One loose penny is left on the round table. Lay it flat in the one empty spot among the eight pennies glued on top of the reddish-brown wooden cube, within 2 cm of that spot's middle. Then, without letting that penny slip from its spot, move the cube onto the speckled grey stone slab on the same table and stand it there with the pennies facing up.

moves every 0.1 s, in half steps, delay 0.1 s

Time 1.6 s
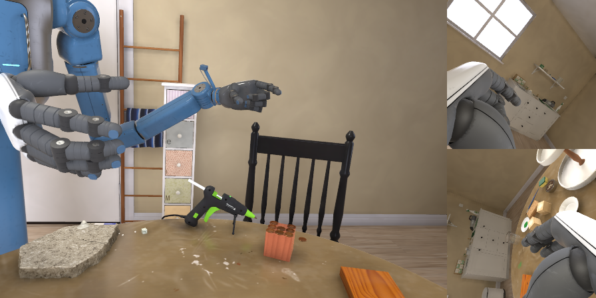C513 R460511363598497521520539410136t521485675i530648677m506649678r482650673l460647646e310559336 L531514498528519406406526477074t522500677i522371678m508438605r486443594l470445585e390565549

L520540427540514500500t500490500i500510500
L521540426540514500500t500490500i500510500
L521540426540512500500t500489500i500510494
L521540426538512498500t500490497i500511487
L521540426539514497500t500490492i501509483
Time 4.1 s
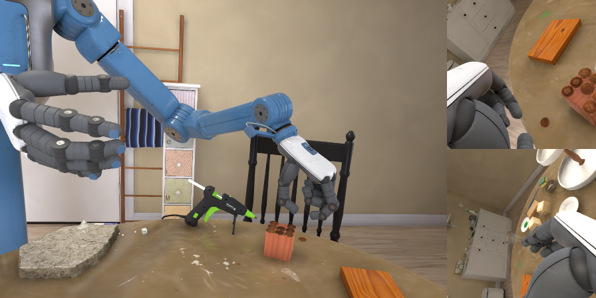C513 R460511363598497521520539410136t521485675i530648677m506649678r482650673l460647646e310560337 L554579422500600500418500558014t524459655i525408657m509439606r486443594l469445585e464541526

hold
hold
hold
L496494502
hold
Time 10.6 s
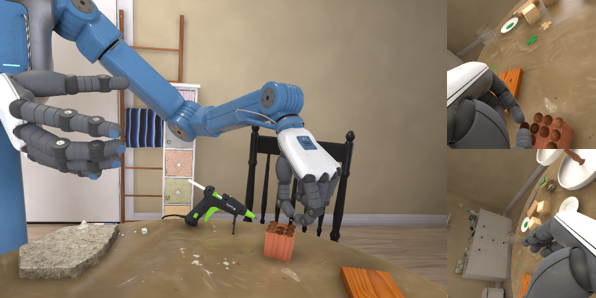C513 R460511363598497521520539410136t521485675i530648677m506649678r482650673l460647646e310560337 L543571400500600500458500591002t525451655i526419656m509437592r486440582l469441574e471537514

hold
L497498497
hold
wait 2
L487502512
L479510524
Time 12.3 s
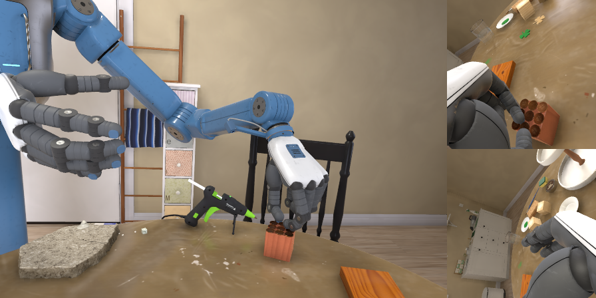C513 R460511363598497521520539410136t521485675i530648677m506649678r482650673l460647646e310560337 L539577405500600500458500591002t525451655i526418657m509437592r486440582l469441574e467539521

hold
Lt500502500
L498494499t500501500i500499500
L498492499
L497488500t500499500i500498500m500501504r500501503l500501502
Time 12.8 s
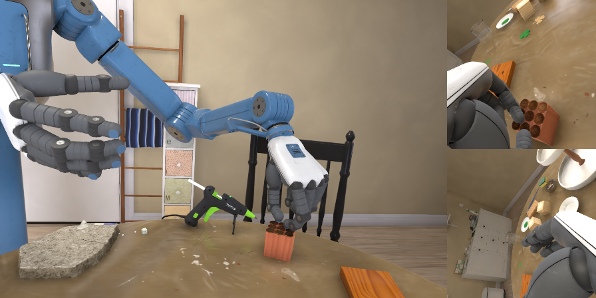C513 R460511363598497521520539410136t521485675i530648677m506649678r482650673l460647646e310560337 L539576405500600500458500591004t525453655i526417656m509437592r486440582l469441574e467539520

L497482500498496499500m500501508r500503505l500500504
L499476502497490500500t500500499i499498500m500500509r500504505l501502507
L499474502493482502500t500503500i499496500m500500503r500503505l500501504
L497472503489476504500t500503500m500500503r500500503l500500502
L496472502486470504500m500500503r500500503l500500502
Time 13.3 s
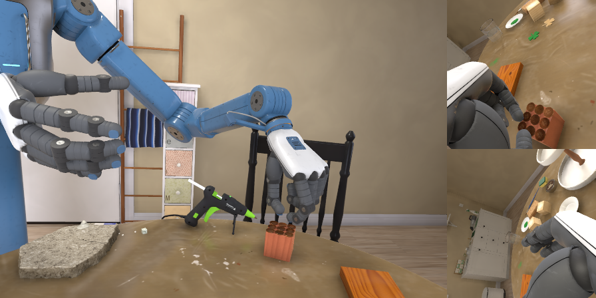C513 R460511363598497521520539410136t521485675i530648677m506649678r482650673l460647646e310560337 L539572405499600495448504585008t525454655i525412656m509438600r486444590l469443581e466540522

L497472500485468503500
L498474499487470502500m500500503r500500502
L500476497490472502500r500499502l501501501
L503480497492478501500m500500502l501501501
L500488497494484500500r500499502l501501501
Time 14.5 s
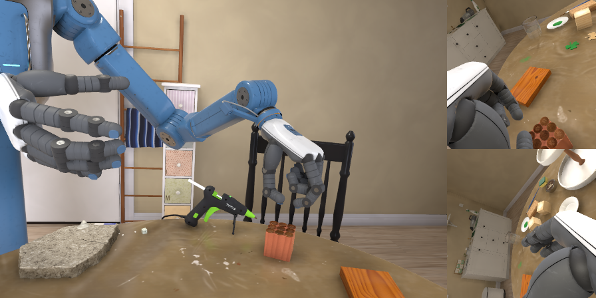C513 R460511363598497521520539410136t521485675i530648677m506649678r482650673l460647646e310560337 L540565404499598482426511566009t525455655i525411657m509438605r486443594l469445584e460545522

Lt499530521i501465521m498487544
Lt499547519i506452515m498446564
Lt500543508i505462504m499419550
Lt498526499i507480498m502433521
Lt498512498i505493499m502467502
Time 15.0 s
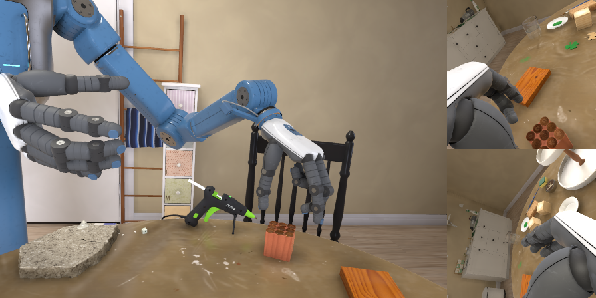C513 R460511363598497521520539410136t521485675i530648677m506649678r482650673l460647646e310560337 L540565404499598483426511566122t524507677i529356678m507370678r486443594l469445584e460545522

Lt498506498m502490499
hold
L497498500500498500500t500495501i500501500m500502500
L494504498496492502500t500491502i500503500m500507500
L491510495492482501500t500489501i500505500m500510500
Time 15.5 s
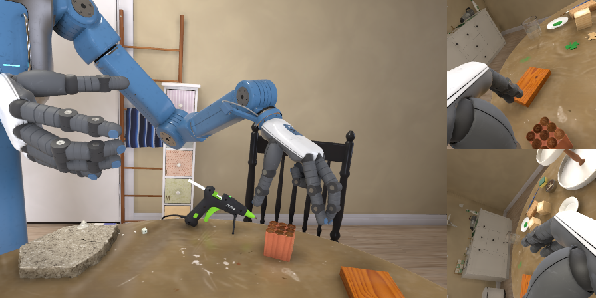C513 R460511363598497521520539410136t521485675i530648677m506649678r482650673l460647646e310560337 L540565404499598482425511566136t522513676i533357679m509353678r486443594l469445584e460546521

L488518495489474501500t500489501i501505499m500510501
L487520494487470502500t500493500i501502498m500510500
L488522492486468504500i501502497m500510500
L488524492486468504500t499499498i500504499m500510500
L490528494487468502500t500495500i500507500m500510500
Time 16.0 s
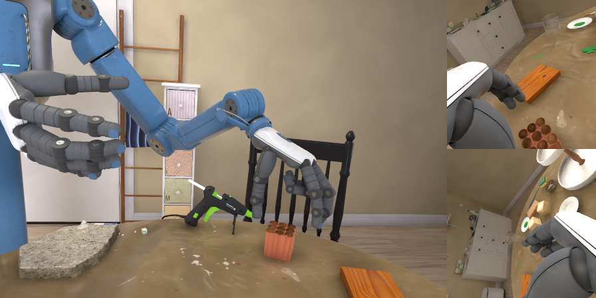C513 R460511363598497521520539410136t521485675i530648677m506649678r482650673l460647646e310560337 L538570402502596472412515545110t522500677i534366678m509371678r486443594l469445584e448556518

L490530494489472501500t500491500i500509500m500511500
L491532495t500490500i500510500m500510500
L494530498498494499500t500489500i500510500m500505500
L498526499t500490500i500505500m500503500
L497522497t500497500m500503500r500500499
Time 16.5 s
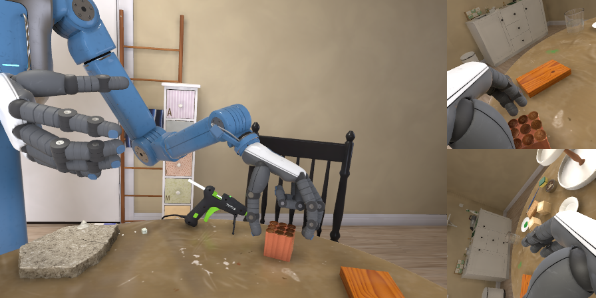C513 R460511363598497521520539410136t521485675i530648677m506649678r482650673l460647646e310560337 L537578401506594466406516529082t522486677i534381678m509384678r486443594l469445584e440561515

L497510500t500501500i500501500m500501500r499500500
L497502500t500499500i500505500
Lt500496500i500502500m500501500
Lt500490499i500503500m500504499r500499497l501499497
Lt500499500m500499500r501500500l501500500
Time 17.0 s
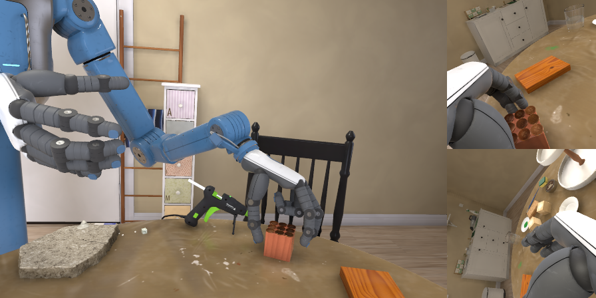C513 R460511363598497521520539410136t521485675i530648677m506649678r482650673l460647646e310560337 L536580400506594466406517529074t522481677i534384678m509387678r485443594l469445584e439562515

Lt499500500i500503500m500502500r500500501
Lt500498500i500505500m500504500
Lt500496500i500505500
Lt500496500i500505500m500505500
Lt500496500i500505500m500505500
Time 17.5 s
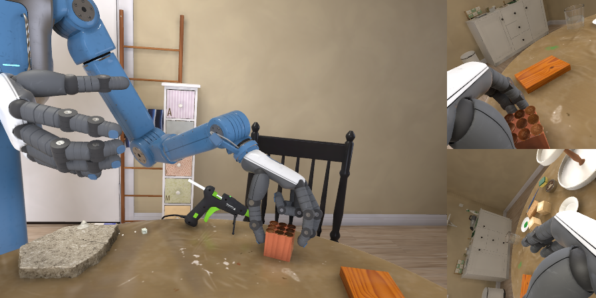C513 R460511363598497521520539410136t521485675i530648677m506649678r482650673l460647646e310560337 L536580400506594466406516529063t522476676i534391678m509392678r486443594l470445584e439562515

Lt500496500i500505500m500505500
Lt500496500i500505500m500505500
Lt500496500i500505500m500504500
Lt500501500i500505500m500499500
Lt500498500i500501500m500501500
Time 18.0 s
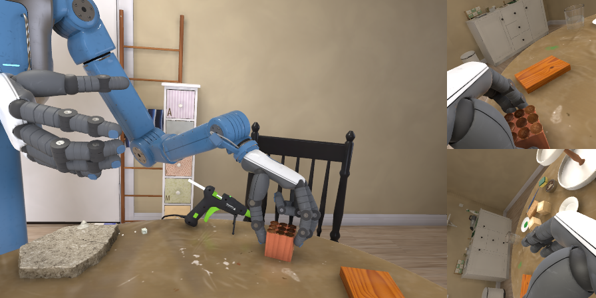C513 R460511363598497521520539410136t521485675i530648677m506649678r482650673l460647646e310560337 L536580400506594466406517529054t522473677i534398678m509398678r486443594l470445584e439562515

Lt500491499i500503499m500504499r500499497l500499498
Lt501485497i499505498m500507498r500500496l501500496
L497492500t501484497i499507498m500507498r500500496l501499496
L497482500t501484497i499508499m500508498r500500496l501499496
L497466500r500500496l501499496
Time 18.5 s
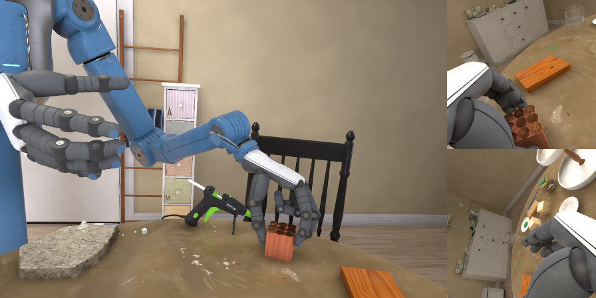C513 R460511363598497521520539410136t521485675i530648677m506649678r482650673l460647646e310560337 L536580400506594466406516529051t522471676i534398678m509398678r486443590l470444580e439562515

L496452499r500499496
L486438498500502500500r500499496l500499497
L471428497500508500500
L447432494500514500500r500499496l500499497
L423450492500520500500
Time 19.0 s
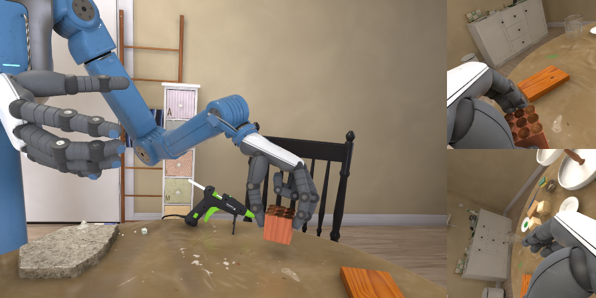C513 R460511363598497521520539410136t521485675i530648677m506649678r482650673l460647646e310560337 L533567400505594466407517532051t522471676i534399678m509399678r486442584l470442575e443560515

L401472489502524501500r500499497l500499498
L393486487502524501500
L390494487502524501500r499498498l500499499
L388500486500524503500
L390500487500524503500
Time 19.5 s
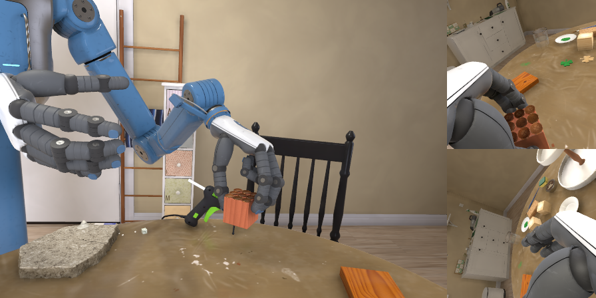C513 R460511363598497521520539410136t521485675i530648677m506649678r482650673l460647646e310560337 L508562397500594466414517549051t522471676i534399678m509399678r486440580l469441572e437561522

L391500486500524503500
L390500487500524503500
L390498487499524502500
L388500486499524502500
L391498486500524503500
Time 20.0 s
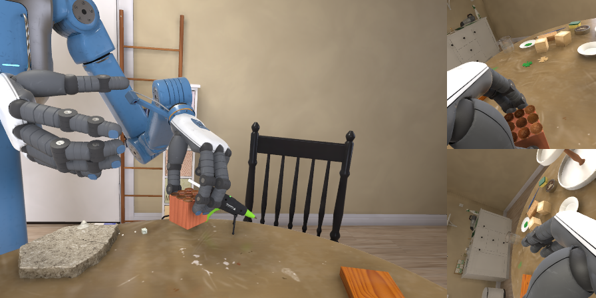C513 R460511363598497521520539410136t521485675i530648677m506649678r482650673l460647646e310560337 L481562394493594466425517564051t522471676i534399678m509399678r486440579l469440572e431563527

L390500487500524503500
L390498487500524503500
L390500487502524501500
L391498486502524501500
L393504487500524503500
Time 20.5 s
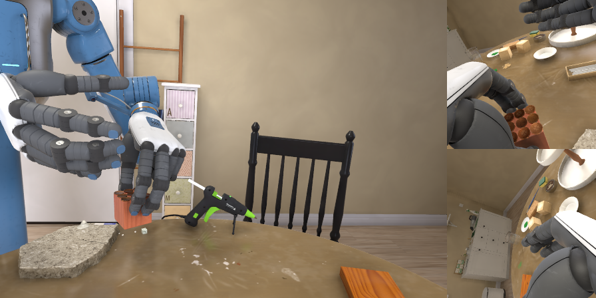C513 R460511363598497521520539410136t521485675i530648677m506649678r482650673l460647646e310560337 L454562391487594469439517578051t522471676i534399678m509399678r486440579l469440572e426565528

L395508487499524502500
L408520490499518502500
L430532493
L454540495500504503500
L477536496
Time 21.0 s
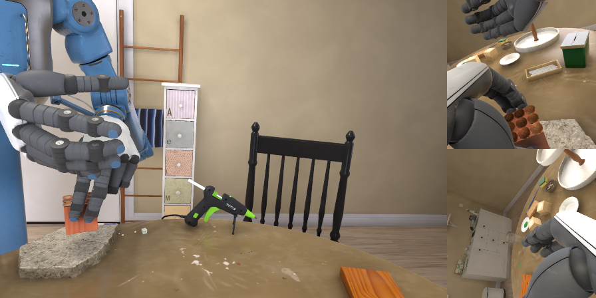C513 R460511363598497521520539410136t521485675i530648677m506649678r482650673l460647646e310560337 L432567388482594471450517585051t522471676i534399678m509399678r486440579l469440572e418567529

L492524501
L499510502
hold
hold
hold
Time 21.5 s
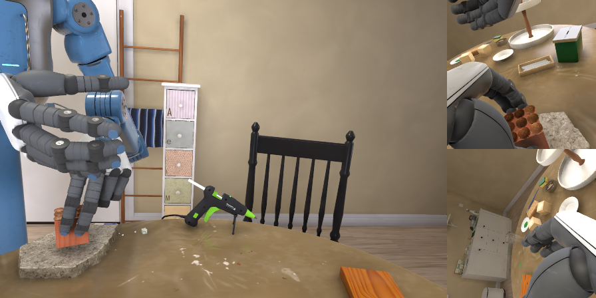C513 R460511363598497521520539410136t521485675i530648677m506649678r482650673l460647646e310560337 L431572388481594471451516586051t522471676i534399678m509399678r486440579l469440572e417567531

hold
hold
L499498502
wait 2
L499506502
L499514502
L499516502
L499512502
L499510502
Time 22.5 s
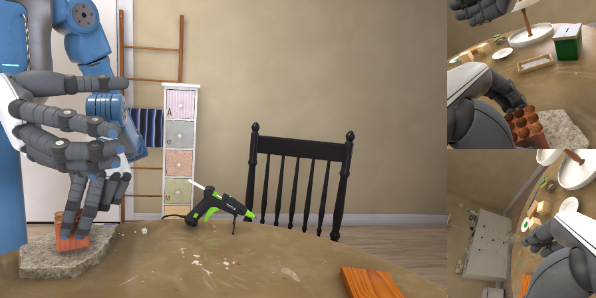C513 R460511363598497521520539410136t521485675i530648677m506649678r482650673l460647646e310560337 L431574388481594471451516586051t522471676i534399678m509399678r486440579l469440572e416567532

L499508502
L499506502
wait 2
Lt500492499i500504499m500504499
Lt499500500i500501500m500501500
Lt500501500i500499500m500499500
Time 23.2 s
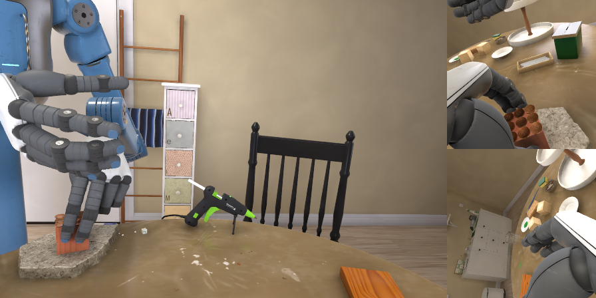C513 R460511363598497521520539410136t521485675i530648677m506649678r482650673l460647646e310560337 L431575388481594471451516586052t522472676i534398678m509398678r486440579l469440572e416567533

hold
Lt500501500i500499500m500499500
L497498500i500499500m500499500
Lt500505500i500495500m500495500r500500501l500500501
Lt500506500i500492500m500492500r500503504l500500504
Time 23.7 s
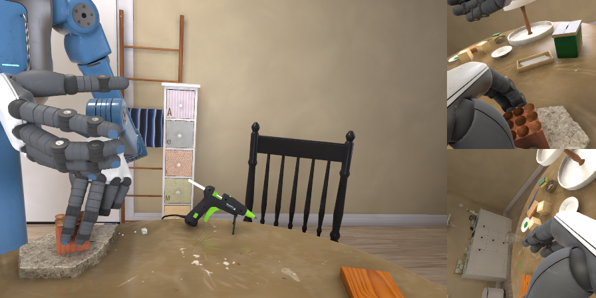C513 R460511363598497521520539410136t521485675i530648677m506649678r482650673l460647646e310560337 L431576388481594471451516586058t522475676i534395678m509395678r486440580l469440573e415567533

Lr500502509l501503507
Lt500501500r500501506l502505506
Lr500500503l501502506
Lr500500503l501501504
L499494502t500502500i500497500m500497500
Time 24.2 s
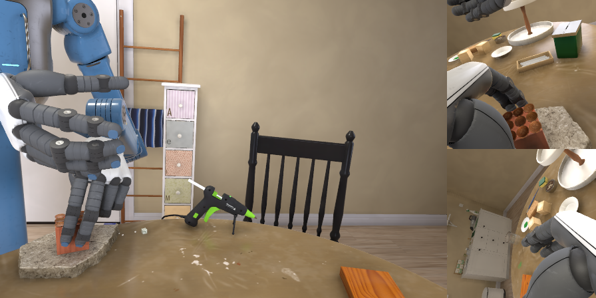C513 R460511363598497521520539410136t521485675i530648677m506649678r482650673l460647646e310560337 L431576388481594471451516586069t522479676i534389678m509389678r486442589l470444582e415567533

L499486502t500506500i500494500m500494500r500500503l500500502
L500474500t500509500i500491500m500491500r500500503l500500502
L500464500t500511500i500490500m500490500r500500503
L500450500
L497434500t500504500
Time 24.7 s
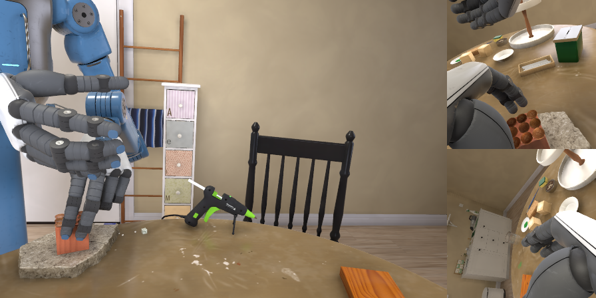C513 R460511363598497521520539410136t521485675i530648677m506649678r482650673l460647646e310560337 L431570388481594471451517585093t521491676i534376678m509376678r486443593l469445585e418567530

L497424500
L497424500
L497434500
L497448500
L499468502
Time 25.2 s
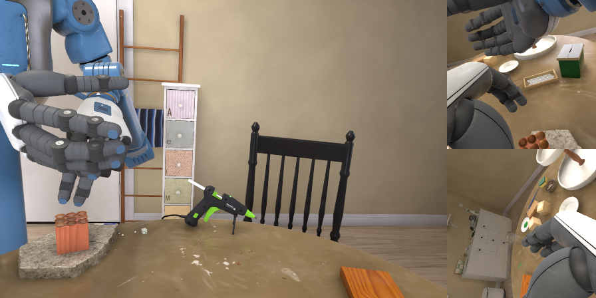C513 R460511363598497521520539410136t521485675i530648677m506649678r482650673l460647646e310560337 L431553388482594471451517585095t521492676i534376678m509376678r486443593l469445585e425567521

hold
hold
hold
hold
hold
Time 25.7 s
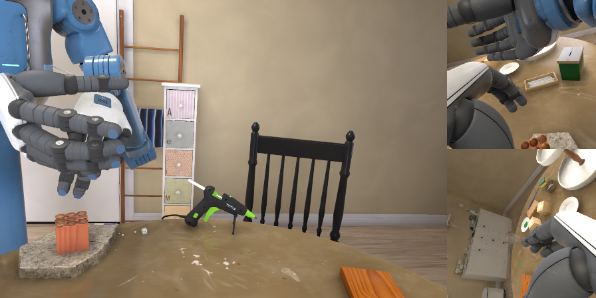C513 R460511363598497521520539410136t521485675i530648677m506649678r482650673l460647646e310560337 L431551388481594471451516586095t521492676i534376678m509376678r486443593l469445585e426567520

hold
hold
hold
hold
hold
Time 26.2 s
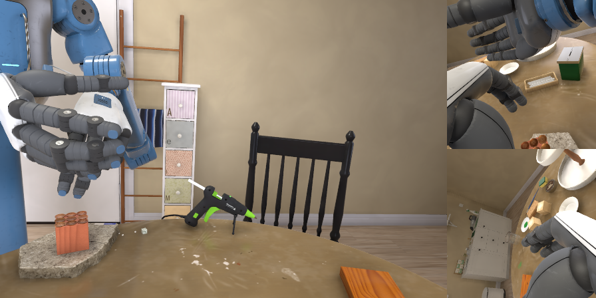C513 R460511363598497521520539410136t521485675i530648677m506649678r482650673l460647646e310560337 L431551388481594471451516586095t521492676i534376678m509376678r486443593l469445585e426567520

done
